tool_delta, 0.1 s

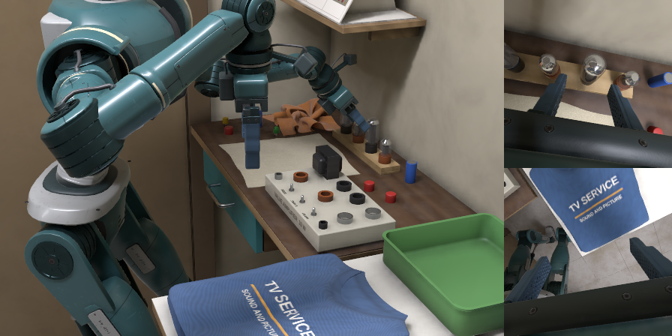R -6 448 1086, 0 100 1, 5 1 -100, 110. L 255 665 1757, 60 77 21, 31 1 -95, 58. Base. Camera 1567, 0 41 91, 100 1 0

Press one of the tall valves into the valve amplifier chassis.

R500500500 L503501507500500500500 B500500500
